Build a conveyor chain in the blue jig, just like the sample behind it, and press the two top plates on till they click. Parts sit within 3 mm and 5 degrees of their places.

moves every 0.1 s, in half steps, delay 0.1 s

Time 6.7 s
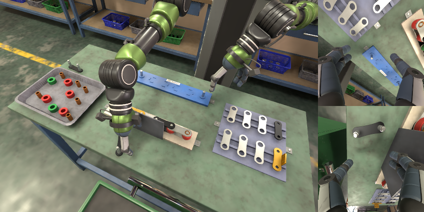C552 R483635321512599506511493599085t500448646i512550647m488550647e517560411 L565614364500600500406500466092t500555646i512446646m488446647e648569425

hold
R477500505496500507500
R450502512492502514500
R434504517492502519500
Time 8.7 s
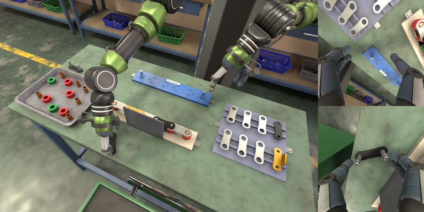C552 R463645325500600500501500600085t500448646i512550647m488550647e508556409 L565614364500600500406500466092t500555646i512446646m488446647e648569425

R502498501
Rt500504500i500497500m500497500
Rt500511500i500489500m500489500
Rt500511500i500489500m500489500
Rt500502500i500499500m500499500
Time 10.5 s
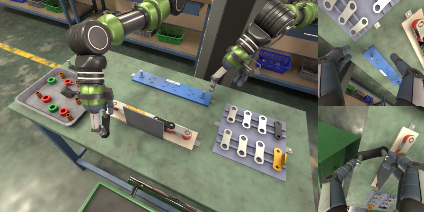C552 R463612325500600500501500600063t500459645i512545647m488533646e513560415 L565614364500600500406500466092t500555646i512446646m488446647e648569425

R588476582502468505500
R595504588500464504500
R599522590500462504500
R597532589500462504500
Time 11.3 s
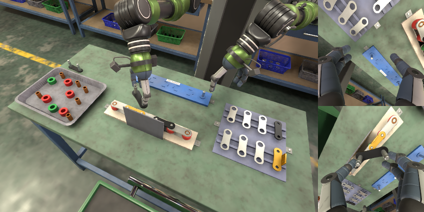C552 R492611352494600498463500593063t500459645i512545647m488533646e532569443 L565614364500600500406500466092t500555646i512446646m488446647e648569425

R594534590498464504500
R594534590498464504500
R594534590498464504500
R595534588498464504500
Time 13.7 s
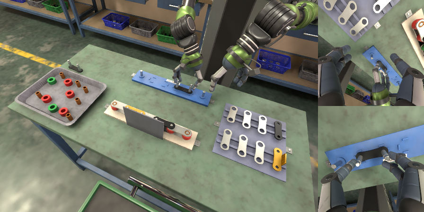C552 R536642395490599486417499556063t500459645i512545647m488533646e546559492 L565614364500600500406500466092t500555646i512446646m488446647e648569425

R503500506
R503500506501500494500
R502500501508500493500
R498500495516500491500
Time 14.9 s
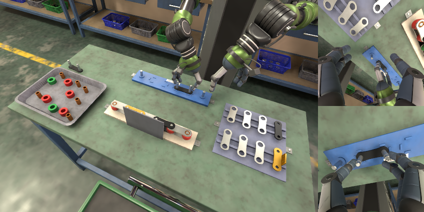C552 R536642394498600497417500556063t500459645i512546646m488533646e547562484 L565614364500600500406500466092t500555646i512446646m488446647e648569425

Rt500502500i500496500 L554514477500488500500
R502498501t500499500i500501500m500501500 L586524463500480500500
R502494501t500498500i500502500m500503500 L605528457500474500500
R502478501t500497500i500503500m500504500 L615532451500472500500
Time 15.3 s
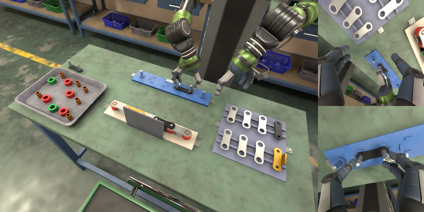C552 R536642394498600497417500556064t500458645i512547647m488533646e547562484 L573616361500600500408500461097t500557646i512443647m488444647e650569428

R496462500t500496500i500504500m500505500 L618532450498472499500
R470446493502500501500t500491500i500509500m500515500 L619534449499472497500
R440442481504502502500i500506500 L617532448499472497500
R407452470t500495500i500501500m500511500 L617534448501470498500
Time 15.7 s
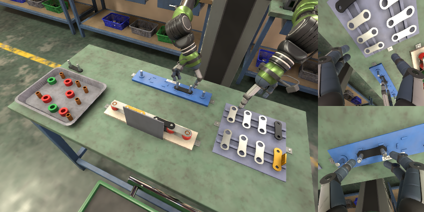C552 R534637394498600497417500556074t500454645i512551647m488539646e548561485 L593621352500600500416500446097t500558646i512443646m488443647e652568436

R386470463504504502500i500496500m500505500 L617532448501470498500
R375488462504504505500 L618534446499472497500
R372498460504504505500 L618532446499472497500
R371502464504504505500 L617532448499472497500
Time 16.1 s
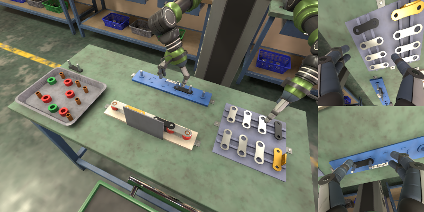C552 R517631388497600499418498558085t500449645i512552647m488550646e550566471 L613627343500600501426501432097t500558646i512443646m488443647e647568438

R369502470504504505500 L617532448499472497500
R370502488504504505500 L617532448499472497500
R373502508504504505500 L615532448499472497500
R382502541504504505500 L600526454500474500500
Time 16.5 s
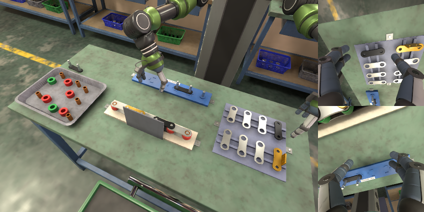C552 R494632382495600501420495560084t500449645i512551647m488550646e542569455 L633633334500600501439501421097t500558646i512443646m488443647e642569433

R394502570504506505500 L581520464500480500500
R412502595 L552512480499488497500
R426502610504504505500 L524506493
R438504619505504503500 L507500499
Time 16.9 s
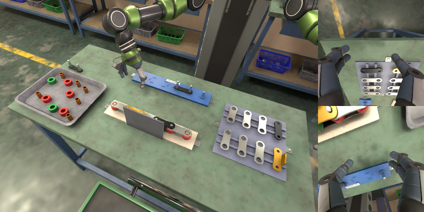C552 R475632391493600503422493562084t500449645i512551647m488550646e536569449 L648637328500600502449501414097t500558646i512443646m488443647e641569426

R445504623505504503500
R445504623505504503500 L500498500500500500500
R447502619505504503500
R454502605505504503500
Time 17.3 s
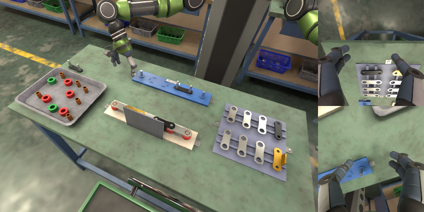C552 R464633412492600505423491563084t500449645i512551647m488550646e536569449 L649637327501600501450502413097t500558646i512443646m488443647e641569426

R465502586505504503500
R480500553
R490500527
hold
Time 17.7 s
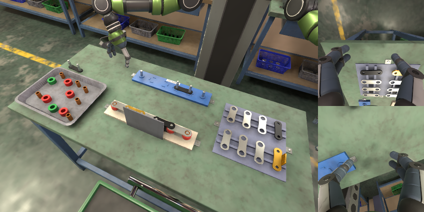C552 R457633427491599508425488565084t500449645i512551647m488550646e533569448 L649637327501600502450502413097t500558646i512443646m488443647e641569426

hold
hold
hold
B500494501
B499483503
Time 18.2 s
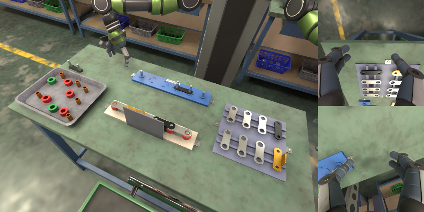C552 R456633428491599508425488565084t500449645i512551647m488550646e533569448 L649637327501600502450502413097t500558646i512443646m488443647e641569426

B498471505
B498461507
B498451509
B497444510
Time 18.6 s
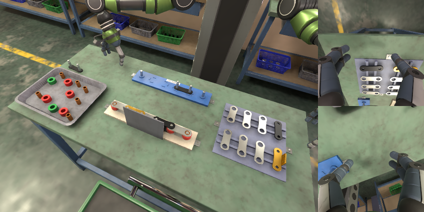C552 R448633429490599508424487564084t500449645i512551647m488550646e523569451 L641638331500600502451502413097t500558646i512443646m488443647e632569430

B497440511
B497438511
B497438511
B497442511
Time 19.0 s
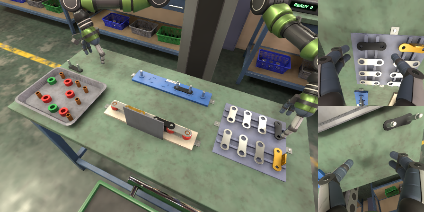C552 R423633432490599508422488561084t500449645i512551647m488550646e499569456 L620637340501600502454502411097t500558646i512443646m488443647e609569438

B498447510
B498454508
B498463506
B499474505
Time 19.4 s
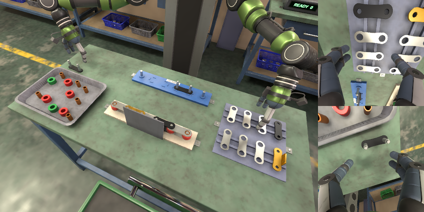C552 R402634434490599508420488559084t500449645i512551647m488550646e477569460 L601637348501600502456502410097t500558646i512443646m488443647e587569446

B500486503
hold
hold
hold
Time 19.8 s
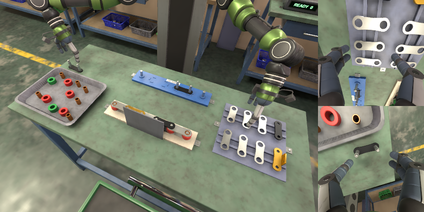C552 R395634434490599508420488558084t500449645i512551647m488550646e471569461 L595637350501600502457502410097t500558646i512443646m488443647e580569447

hold
hold
hold
hold
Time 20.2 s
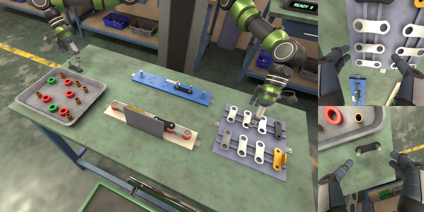C552 R396633434490599508420487558084t500449645i512551647m488550646e471569461 L596637350501600502457502410097t500558646i512443646m488443647e580569448

hold
hold
hold
R504512500489500503500 L504518505500496500500
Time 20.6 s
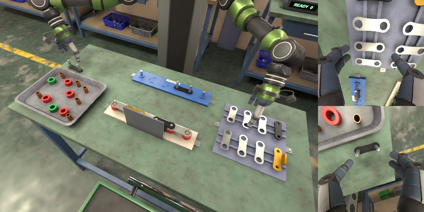C552 R396633434490599508420487558084t500449645i512551647m488550646e470569461 L596637350501600502457502410097t500558646i512443646m488443647e580569448

R505530498479498505500 L505538507500492500500
R507548499477498505500 L505552507
R504556500482498504500 L504554505
R504554502 L502546501
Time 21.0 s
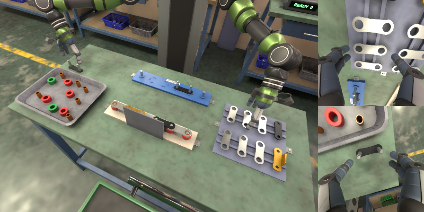C552 R396638434488599499420491559084t500449645i512551647m488550646e472570462 L596642351501600502460502408097t500558646i512443646m488443647e580569447

R502542501 L502536501
R502526501
L501508503
R501502503
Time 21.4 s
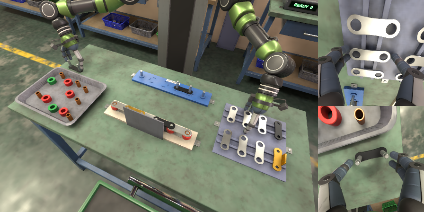C552 R397646433488599495419493559084t500449645i512551647m488550646e472569461 L596649351501600502460502408097t500558646i512443646m488443647e581569446

hold
hold
Rt500509500i500492500m500491500
Rt500512500i500488500m500488500
Rt500506500i500494500m500495500
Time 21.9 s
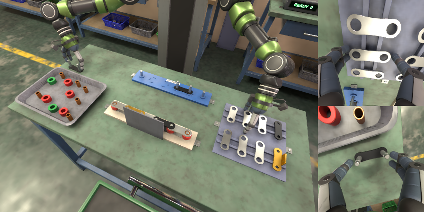C552 R397646434487599495419493559082t500450645i512550647m488549646e472569461 L596649351501600502460502408098t500558646i512443646m488443647e581569446

Rt500502500m500499500 Lt500500499
Rt500505500i500496500m500498500
Rt500509499i500493500m500495500
R503488499
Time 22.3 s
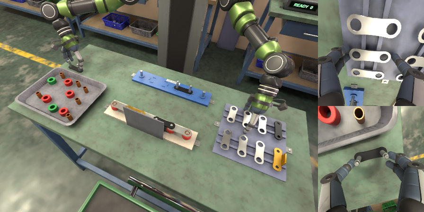C552 R397646434487599495419493559069t500457645i512545647m488542646e472569461 L596650351501600502460502408098t500558645i512443646m488443647e581569446

R507470495t500511499i500489499m500493499 Lt500500501
R524452481i500487499m500494499
R549442461501500498500i500486499m500495500
R573444442501498498500i500485499m500497500
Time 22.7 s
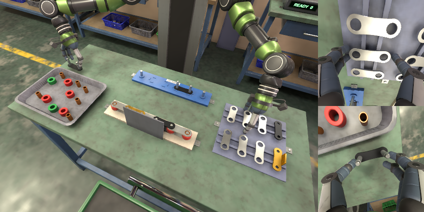C552 R399641432487599495419493559063t500460645i512546647m488534646e474570462 L596649351501600502460502408098t500558646i512443646m488443647e581569446

R588456430502498496500
R595470422502498496500
R599480419502498496500
R600486420502498496500
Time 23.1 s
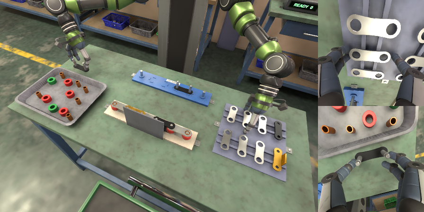C552 R413634419489599497419493558062t500459645i512546647m488532646e483569466 L597649351501600502460502408098t500558646i512443646m488443647e581569446

R602488421502498496500 Lt500500499
R606488426
R610488432502498496500
R616488445
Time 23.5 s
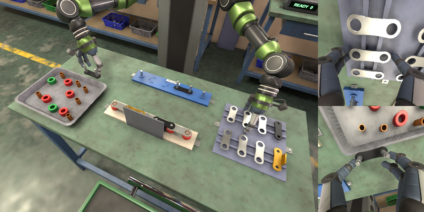C552 R431632406490600499418493557062t500460645i512546647m488532646e486568472 L596650351501600502460502408098t500558645i512443646m488443647e581569446

R620488456502498496500
R624488469 Lt500500501
R626488482500498496500
R628488495500498496500
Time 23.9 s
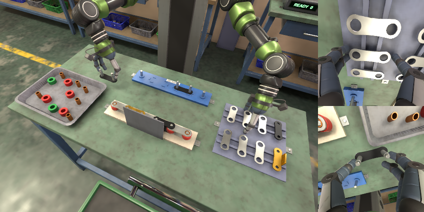C552 R452630398491600501417492556062t500460645i512546647m488532646e485567481 L597650351501600502460502408098t500558645i512443646m488443647e581569446

R629488506502498496500
R627488517502498496500
R628488524503498495500
R627490526
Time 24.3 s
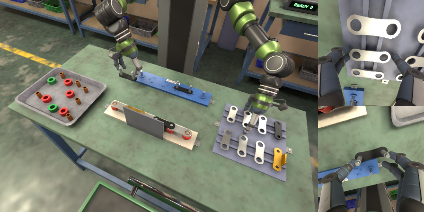C552 R474628399493600502417493555062t500460645i512546647m488532646e480564491 L597649351501600502460502408098t500558646i512443646m488443647e581569446

R626496528503498495500
R623510526 Lt500500499
R616530525503498495500
R596550520
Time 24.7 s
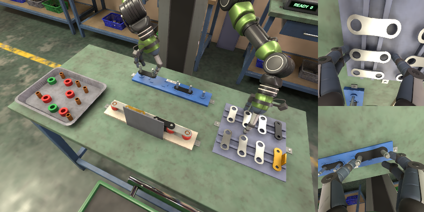C552 R496628404495600504416493554062t500460645i512546647m488532646e468563496 L597649351501600502460502408098t500558645i512443646m488443647e581569446

R563562514
R534556509
R513534505 Lt500500501
hold
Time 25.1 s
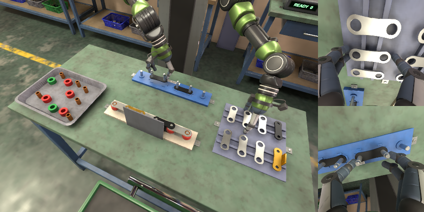C552 R506638406496600505416494553062t500460645i512546647m488532646e461564491 L597650351501600502460502408098t500558645i512443646m488443647e581569446

hold
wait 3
R500500500
R498500499
hold
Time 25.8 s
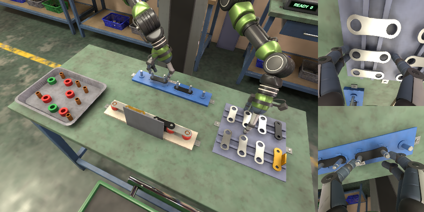C552 R506639406496600505416494553062t500460645i512546647m488532646e461564491 L597649351501600502460502408098t500558646i512443646m488443647e581569446

Lt500500499
hold
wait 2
R502506505502502501500
R505514507 Lt500500501
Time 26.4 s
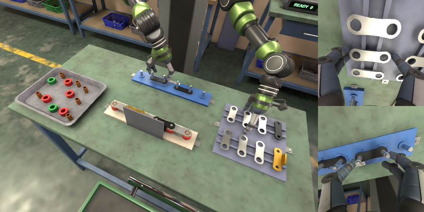C552 R506639406496600505416494553062t500460645i512546647m488532646e461564491 L597650351501600502460502408098t500558645i512443646m488443647e581569446

R505516507502502501500
R503514506
R500508504
R496504503
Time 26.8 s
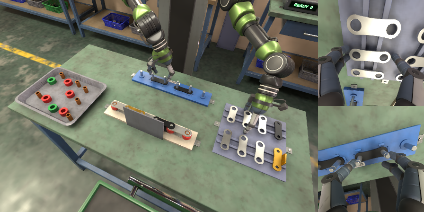C552 R507642407496600506416493554062t500460645i512546647m488532646e460564490 L597649351501600502460502408098t500558646i512443646m488443647e581569446

R496502500502500501500
R496500498501500503500
R497500496500500504500
R498500499497500505500 Lt500500499
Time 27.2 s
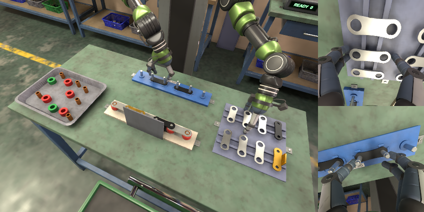C552 R506642407495600506416492554062t500459645i512546647m488532646e461564490 L597649351501600502460502408098t500558646i512443646m488443647e581569446

R499502502491500509500
R502504508485500510500
R503506511483500511500
R505506512485500508500
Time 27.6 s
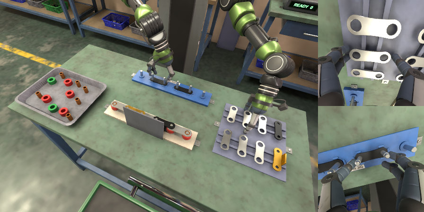C552 R506643407490600501417491555062t500459645i512546647m488532646e459564490 L597650351501600502460502408098t500558645i512443646m488443647e581569446

R502504508488500505500 Lt500500501
hold
hold
hold
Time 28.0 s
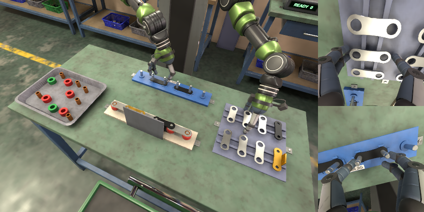C552 R507643408487599494417493555062t500459645i512546647m488532646e455563491 L597649351501600502460502408098t500558646i512443646m488443647e581569446

hold
Rt500505500i500493500
R499500502t500499500i500499500
R499498502t500498500i500502500m500502500 Lt500500499
R499494502501500498500t500497500i500503500m500503500
R500478500504500493500t500497500i500504500m500505500
R500460500505500487500t500493500i500507500m500513500
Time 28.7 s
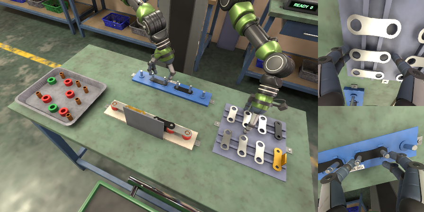C552 R507643408488599495417493555067t500456645i512548647m488534646e455563491 L597650351501600502460502408098t500558645i512443646m488443647e581569446

R498440499508502481500i500504500m500514501
R497434501509502480500i500501500 Lt500500501
R499450502506500485500i500497500
R499474502
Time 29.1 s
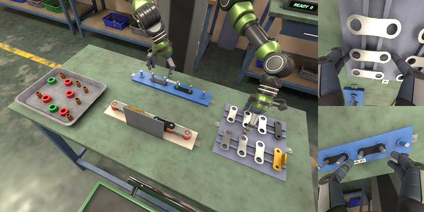C552 R507632408499600500417499556082t500450645i512552647m488548647e458562496 L597649351501600502460502408098t500558645i512443646m488443647e581569446

hold
hold
Ri500499500
R497500501t500505500i500496500m500496500
R481500494t500513500i500489500m500488500
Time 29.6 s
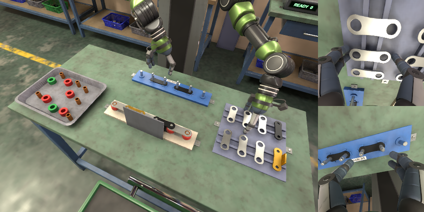C552 R507631408500600500417500555082t500450645i512550647m488548647e458562496 L597649351501600502460502408098t500558646i512443646m488443647e581569446

R458500486500502500500i500488500 Lt500500499
R424502472t500512500i500488500m500488500
R399504463t500512500i500488500m500488500
R381504456t500512500i500488500m500488500
